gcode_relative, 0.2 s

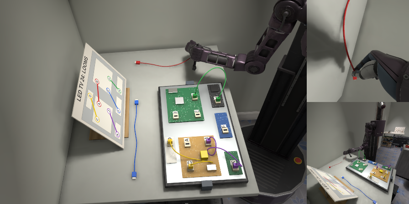R -33 -556 55, -78 11 -62, -15 -99 1, 0, tips 13 33 105, 14 45 106, 5 38 53, -8 36 47, -18 35 43. Base. Camera 1019 -71 1040, -50 -38 -78, -55 83 -6

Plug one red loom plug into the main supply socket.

G91 G1 X13.6 Y-8.2 Z10.6 A-2.3 B-1.0 C2.2 S0.2
